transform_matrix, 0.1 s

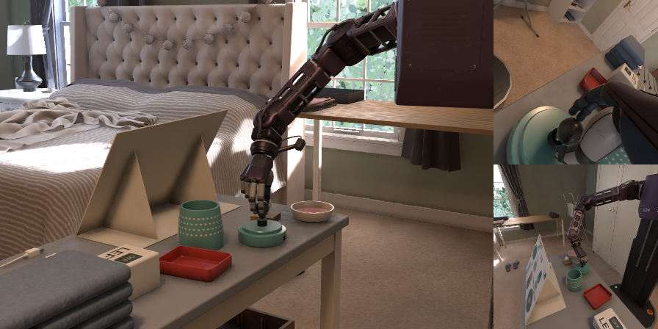R 446 -223 84, -1 -1 -100, 1 100 -1, 41, tips 13 12 104, 20 66 105, 5 66 105, -8 33 55, -18 33 49. Base. Camera -31 1165 516, 34 -91 -22, -94 -35 -1
matrix: -1.000 0.009 -0.008 0.446 0.009 1.000 -0.009 -0.223 0.008 -0.009 -1.000 0.084; gripper: 0.041; thumb: 0.013 0.012 0.104; index: 0.020 0.066 0.105; middle: 0.005 0.066 0.105; ring: -0.008 0.033 0.055; little: -0.018 0.033 0.049
base: 0.000 0.000 0.000

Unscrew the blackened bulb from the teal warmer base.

matrix: -0.866 0.501 -0.003 0.446 0.501 0.866 -0.002 -0.223 0.002 -0.004 -1.000 0.085; index: 0.020 0.066 0.106; middle: 0.005 0.067 0.105; ring: -0.008 0.033 0.056; little: -0.018 0.033 0.050
